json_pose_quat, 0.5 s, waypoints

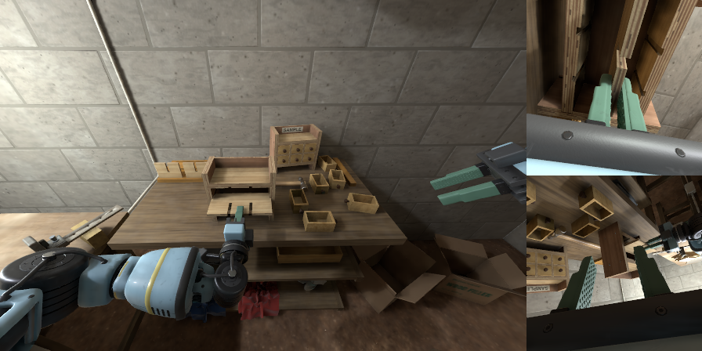R 476 -382 1097, 31 63 -71, -89 45 1, 44. L 588 62 927, 100 -2 0, 0 0 100, 9. Base. Head -1 35. Camera 202 -2 1330, 82 -2 -57, -2 -100 0
{"right": {"position": [0.476, -0.382, 1.097], "rotation": [0.321, -0.485, 0.788, 0.202], "gripper": 0.044}, "left": {"position": [0.588, 0.062, 0.927], "rotation": [0.504, 0.505, 0.496, 0.494], "gripper": 0.009}, "base": [0.000, 0.000, 0.000], "head": [-0.020, 0.603]}

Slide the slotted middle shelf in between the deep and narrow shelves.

{"right": {"position": [0.476, -0.381, 1.097], "rotation": [0.321, -0.487, 0.787, 0.203]}, "left": {"position": [0.598, 0.062, 0.927], "gripper": 0.007}, "base": [0.001, 0.000, 0.000]}
